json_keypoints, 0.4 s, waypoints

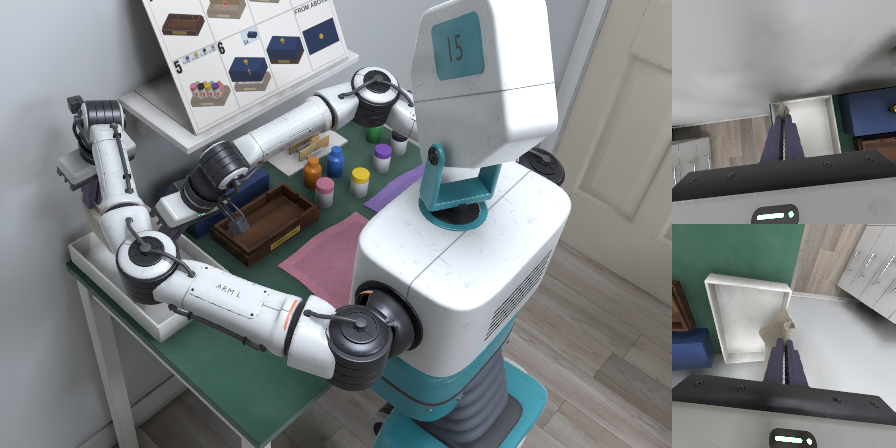R 516 212 194, 42 28 -86, -3 96 29, 5. L 701 211 196, 36 -2 -93, -4 -100 1, 4. Base. Camera -265 753 1194, 42 -58 -70, -76 -64 8
{"right": {"points": [465.6, 178.5, 298.0, 516.7, 200.2, 190.8, 515.9, 223.7, 198.1]}, "left": {"points": [658.5, 212.9, 308.2, 700.9, 198.5, 196.1, 701.8, 222.9, 196.0]}, "base": [0.0, 0.0, 0.000]}

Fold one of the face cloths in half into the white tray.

{"right": {"points": [466.8, 181.0, 297.8, 518.5, 203.1, 191.1, 517.9, 225.9, 198.2]}, "left": {"points": [660.8, 211.3, 308.1, 703.7, 199.8, 196.1, 704.6, 219.7, 196.2]}, "base": [-0.1, -0.1, 0.000]}
